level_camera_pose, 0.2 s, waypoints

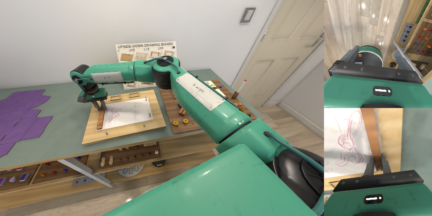R -345 448 435, 0 100 0, -97 0 -25, 23. L -609 443 -182, 1 100 1, -21 0 98, 110. Base. Head -23 46. Camera 487, 0 72 70, 100 0 0
R414612359500600500403500475023 L348611205501600501479500598110 B500500500 E500500

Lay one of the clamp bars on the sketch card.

R414612359501600500403500475035 L348611205501600500479500598110
